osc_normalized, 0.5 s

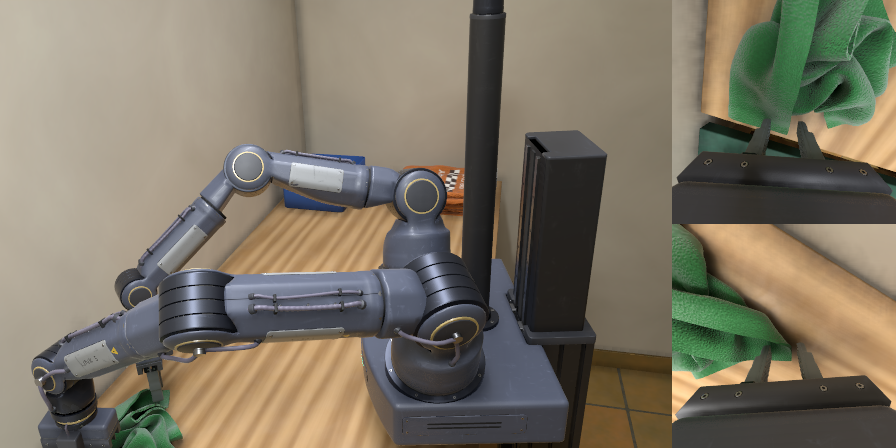R 598 -15 21, -3 7 -100, 32 -95 -7, 36. L 642 207 31, 4 0 -100, -100 1 -4, 37. Base. Camera 166 941 809, 5 -91 -41, -100 -3 -5

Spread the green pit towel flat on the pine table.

[0.003, 0.000, -0.047, 0.000, 0.000, 0.000, 0.34, 0.002, 0.000, -0.051, -0.002, 0.003, -0.002, 0.38, 0.000, 0.000, 0.000]
